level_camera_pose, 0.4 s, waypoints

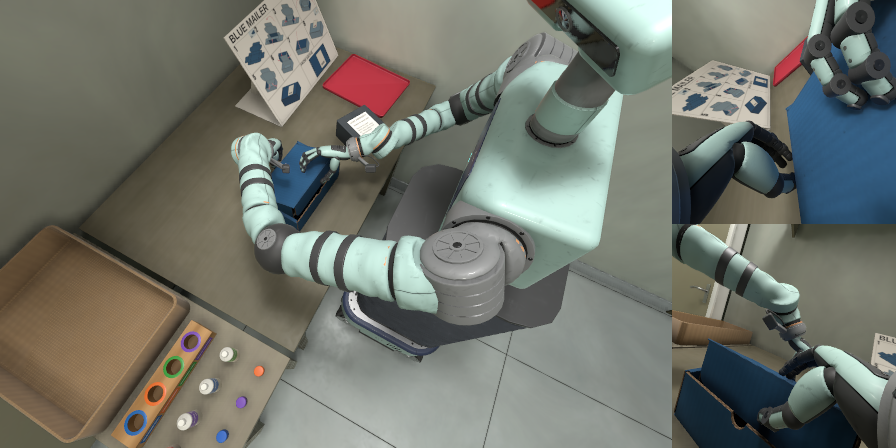R -27 721 488, -54 74 -41, -84 -45 29, 50, tips 14 10 105, 18 69 105, 4 75 105. L -140 763 556, 1 100 3, -16 3 -99, 17, tips 12 -25 104, 18 -54 105, 3 -54 105. Base. Camera 1574, 4 91 42, 100 -5 0
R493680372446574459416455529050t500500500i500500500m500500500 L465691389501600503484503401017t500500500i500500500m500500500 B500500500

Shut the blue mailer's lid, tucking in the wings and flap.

R494682372457579456411469532035t499505499i500498500m500497500 L465691389501600503484503401018t501501500i500501500
